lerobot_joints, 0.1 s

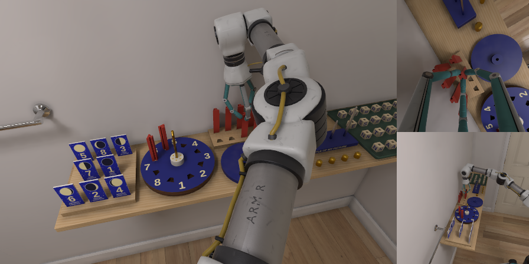R joints 122 46 -119 37 -83 93 52, 701 -563 110, -2 -21 -98, -43 89 -18, 13, tips 0 -13 200, 10 6 200, -12 7 200. Torso joints 216. Base. Camera 101 -262 592, 75 -17 -64, -27 -96 -7
{"j1.pos": 122.0, "j2.pos": 45.5, "j3.pos": -118.9, "j4.pos": 36.6, "j5.pos": -82.9, "j6.pos": 92.6, "j7.pos": 52.0, "grip.pos": 7, "thumb_x.pos": 0.0, "thumb_y.pos": -13.1, "thumb_z.pos": 199.8, "index_x.pos": 10.3, "index_y.pos": 5.6, "index_z.pos": 200.0, "middle_x.pos": -11.6, "middle_y.pos": 7.5, "middle_z.pos": 199.8, "t1.pos": 215.6, "forward.pos": 0.0, "left.pos": 0.0, "turn_left.pos": 0.0}

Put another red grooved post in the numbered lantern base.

{"j1.pos": 122.2, "j2.pos": 45.4, "j3.pos": -118.9, "j4.pos": 36.3, "j5.pos": -82.9, "j6.pos": 92.9, "j7.pos": 51.8, "grip.pos": 0, "thumb_x.pos": 0.0, "thumb_y.pos": -4.8, "thumb_z.pos": 196.7, "index_x.pos": 0.2, "index_y.pos": 0.1, "index_z.pos": 195.5, "middle_x.pos": -1.8, "middle_y.pos": 0.5, "middle_z.pos": 195.2, "t1.pos": 215.6, "forward.pos": 0.0, "left.pos": -0.1, "turn_left.pos": 0.0}
